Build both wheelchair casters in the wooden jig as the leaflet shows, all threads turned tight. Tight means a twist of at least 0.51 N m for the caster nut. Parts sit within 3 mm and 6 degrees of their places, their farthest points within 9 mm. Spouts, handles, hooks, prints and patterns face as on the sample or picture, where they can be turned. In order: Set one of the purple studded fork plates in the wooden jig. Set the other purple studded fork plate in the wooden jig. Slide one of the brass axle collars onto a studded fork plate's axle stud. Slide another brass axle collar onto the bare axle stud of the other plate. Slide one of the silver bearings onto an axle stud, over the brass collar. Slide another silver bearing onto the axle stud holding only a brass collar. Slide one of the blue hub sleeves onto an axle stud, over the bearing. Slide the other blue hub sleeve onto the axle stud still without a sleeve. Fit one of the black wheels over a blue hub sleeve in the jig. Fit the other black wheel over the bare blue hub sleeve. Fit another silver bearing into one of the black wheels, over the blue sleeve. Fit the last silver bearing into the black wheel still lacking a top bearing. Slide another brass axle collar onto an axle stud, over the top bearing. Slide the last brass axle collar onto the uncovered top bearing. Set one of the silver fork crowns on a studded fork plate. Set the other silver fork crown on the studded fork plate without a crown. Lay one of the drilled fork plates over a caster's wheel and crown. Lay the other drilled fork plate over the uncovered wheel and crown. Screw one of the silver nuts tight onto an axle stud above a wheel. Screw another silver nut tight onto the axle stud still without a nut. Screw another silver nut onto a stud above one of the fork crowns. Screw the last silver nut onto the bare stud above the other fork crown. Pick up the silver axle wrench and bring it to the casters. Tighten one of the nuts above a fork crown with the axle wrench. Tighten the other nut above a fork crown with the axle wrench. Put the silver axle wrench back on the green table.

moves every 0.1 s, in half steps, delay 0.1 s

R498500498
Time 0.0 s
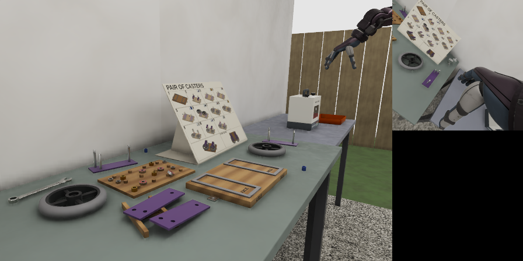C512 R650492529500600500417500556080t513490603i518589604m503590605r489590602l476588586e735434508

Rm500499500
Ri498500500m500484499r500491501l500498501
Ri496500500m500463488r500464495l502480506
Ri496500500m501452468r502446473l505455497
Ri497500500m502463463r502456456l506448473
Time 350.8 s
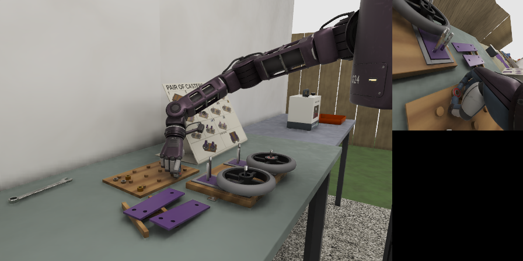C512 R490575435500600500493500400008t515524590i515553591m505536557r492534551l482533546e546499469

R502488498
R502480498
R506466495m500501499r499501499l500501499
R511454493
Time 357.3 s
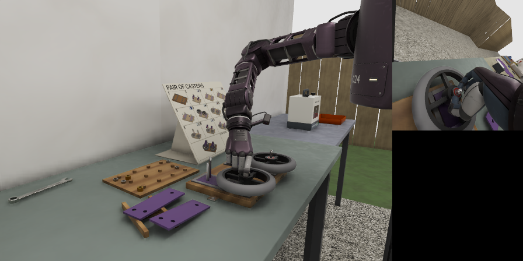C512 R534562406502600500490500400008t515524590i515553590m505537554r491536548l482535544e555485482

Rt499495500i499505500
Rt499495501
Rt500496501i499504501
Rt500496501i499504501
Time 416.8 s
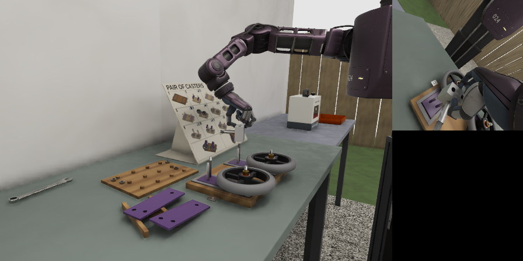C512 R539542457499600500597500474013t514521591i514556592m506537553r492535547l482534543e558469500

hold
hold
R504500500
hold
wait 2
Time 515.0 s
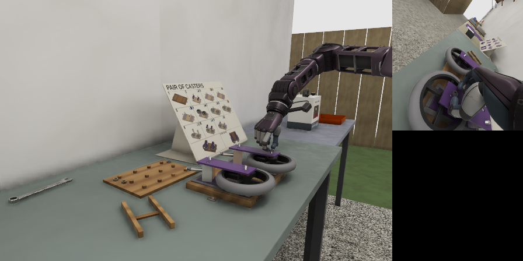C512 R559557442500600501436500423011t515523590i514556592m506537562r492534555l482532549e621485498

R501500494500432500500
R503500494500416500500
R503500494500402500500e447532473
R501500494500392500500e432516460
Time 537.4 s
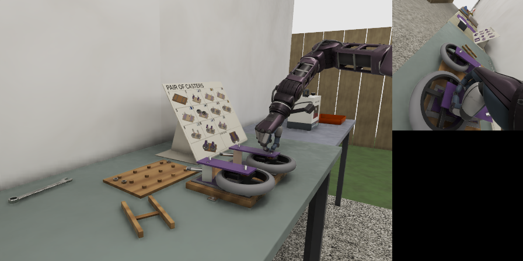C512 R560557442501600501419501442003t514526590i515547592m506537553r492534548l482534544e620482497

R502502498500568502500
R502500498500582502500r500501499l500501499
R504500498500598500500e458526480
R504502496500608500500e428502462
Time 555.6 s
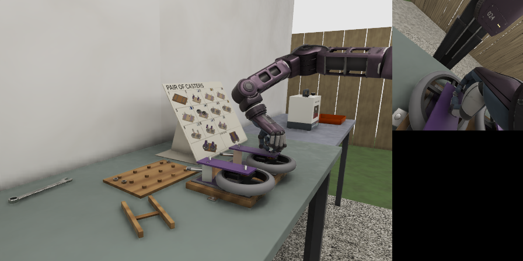C512 R561557441500600500575500434005t514524590i515547592m506537562r492534555l482533550e595488480

R498500500500588502500t500506498i501494496
R498500500500610500500
R498500500498614500500t501506498i502492496m500500497r500500498l501500498
R500500500498612500500r500500498
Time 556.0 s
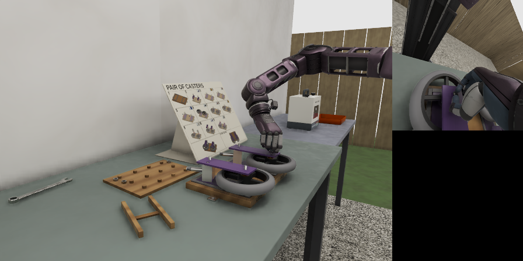C512 R560557441500600501524501403003t514526590i515547592m506537559r492534553l482533548e604487488

R500500500498608500500m500500497r500500498l500500498e564482538
R502500500500594500500m500500497r500500498l500500498e548482526
R502502500500578500500e533480515
R502502498498564500500m500500498r500500498l500500498e516478505
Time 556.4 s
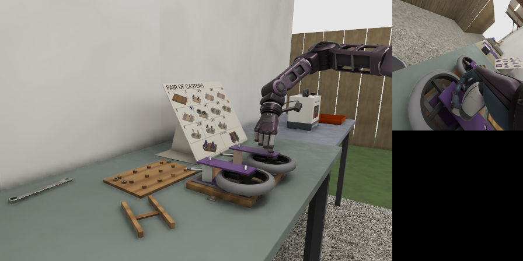C512 R559557442500600501455501411003t514526590i517547592m506537555r492534550l482533545e616484495

R504500498498556500500e512482503
R504502496500550500500m500501498r500501498l500501499e515504509
R504502496500548500500e519534514
R504502496500552500500
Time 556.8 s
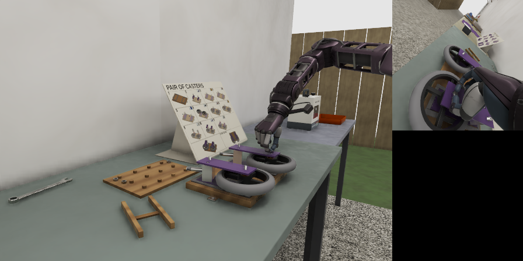C512 R559557442500600500424500435003t513526590i517547592m506538553r492534548l482534544e619481497

R502502498500560500500
R502502498500570500500t503506498r499501499l500501499
R502502498500582500500
R504502498500596500500e460530481
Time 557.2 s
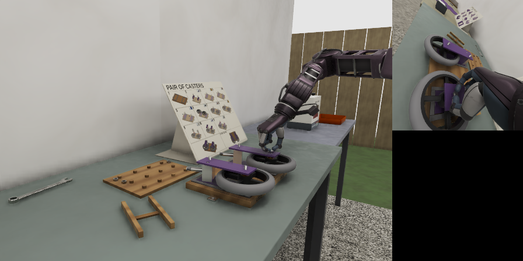C512 R560557442501600500403500474003t513526590i517547592m506538552r492535547l482535543e622490499

R504502496500608500500e433506466
R503502494500612500500e400460435
R503502492502608500500e383404402
R504500496504574502500e414410413
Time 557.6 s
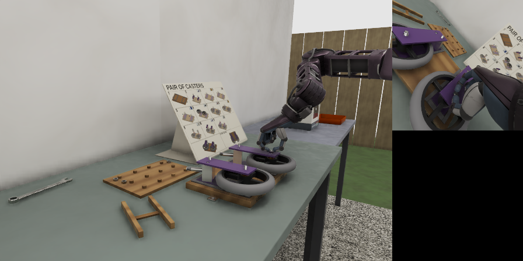C512 R560557442500600498416501554003t514526590i517547592m506538552r491535547l482535543e603484487

R504500498504532502500
hold
Rt504506497r500501500
hold
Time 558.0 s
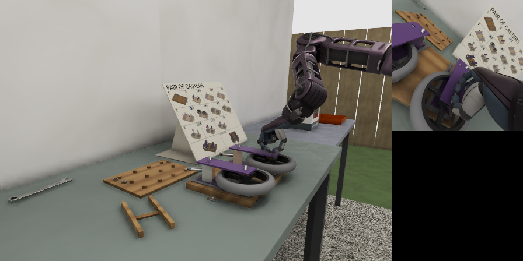C512 R560557442499600499425500566003t515527590i517547592m506538552r491535547l482535543e599479482

Rt501503499i500495498
R502500496t499500500i500499500r500499500e495488492
R502498496t499498500i500502500r500499500e495484490
Rt499496500i500504500
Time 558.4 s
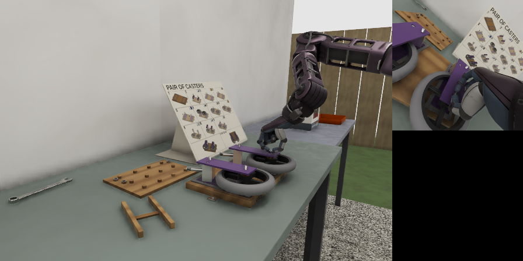C512 R560557442499600499425500566004t515526590i517547593m506538552r491536547l482535543e598478481

R502500498502480500500t499494500i499510499m500499502r500500501l500500501
R498500498502436500500t500498500i498509499m500499505r500499503l500499503
R498500498500400500500i498505499e574508566
R500500498500386498500i498501500m499500505r500499506l501498504e593534578
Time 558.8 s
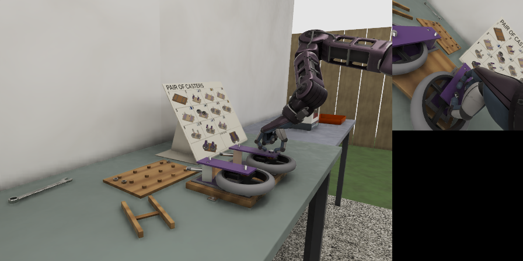C512 R560557442500600500409500541012t514522590i516556592m506537556r492535549l482534544e601476483

R500498498500390500500m499500505l500500503e590546568
R498498498500400502500e573538550
R498498496500414502500m500499503r500500502l500500501e542518524
R498500496498428502500r500500502l500500501e519500508
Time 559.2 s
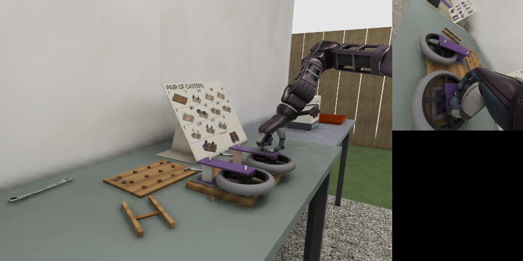C512 R560557442501600501405501469011t515523590i515556592m505537561r492534554l482534548e618483496

R498500496498440500500m500500501e506492501
R498498498500448500500l500500501e498494498
R500498498500450502500e498510500
R500500496500450502500l501499501
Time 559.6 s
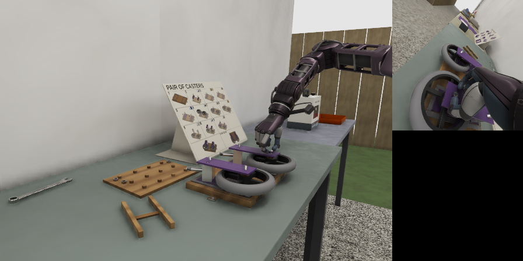C512 R559557442500600500426500433011t515523590i515556592m505537562r492534556l481534549e620482497

R502500496500446500500
R501500494500438500500
R501500494500426500500
R504500496500410500500
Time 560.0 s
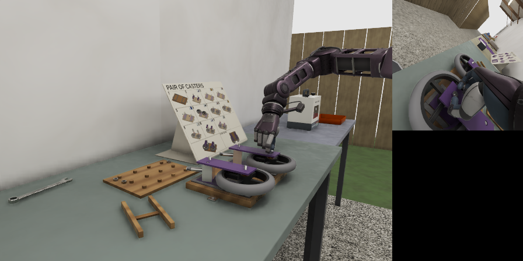C512 R559558441500600500465500406011t515523590i515556592m505537562r492534556l482533550e617491497

R504500496500396500500
R503500494500388500500e428516454
R503500494500386500500e419490443
R504500496502382500500
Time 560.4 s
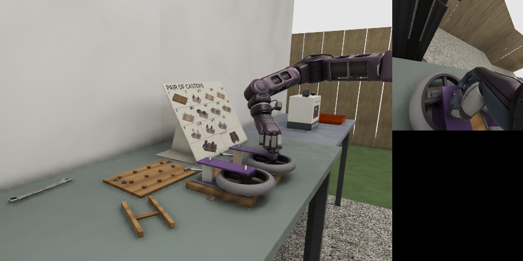C512 R560558441500600500530500405011t515523590i515556592m505537562r492534556l482533550e608495491

R502498498502404502500
R502498500502448500500e460454457
hold
hold
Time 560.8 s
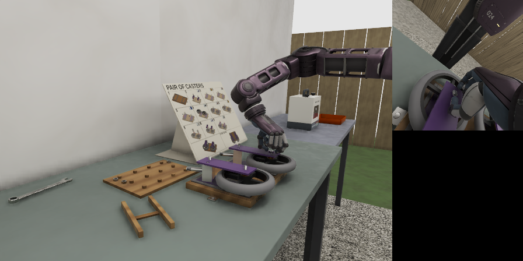C512 R560557440500600500576500435011t515523590i515556592m505537562r492534556l482533550e595489479

hold
hold
hold
R502500498500500502500t500505500i500495500
R504500498e500486498
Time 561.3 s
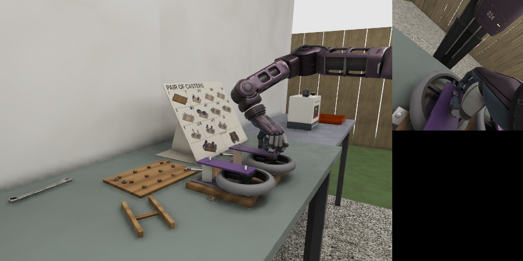C512 R560557441500600500575500434011t515523590i515556592m505537562r492534556l482533550e595489479

R504500498i500495500e500488498
Rt500501500i501495500
Rt500497500i501495500
Ri501495500
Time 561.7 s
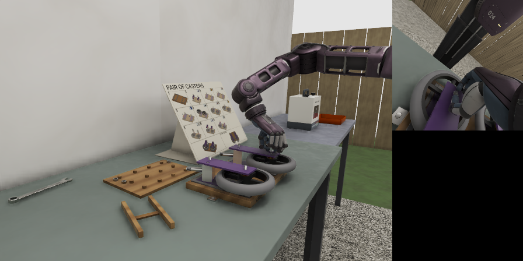C512 R560558441499600500575500434005t515526591i515551592m505537562r492534556l482533550e595487479

Ri501495500
R500500498500508500500i500495499
R500500498500546500500t500502499i500498498r500500499
R498502500500588500500t500505498i500496496m500500498r500500498l500500499
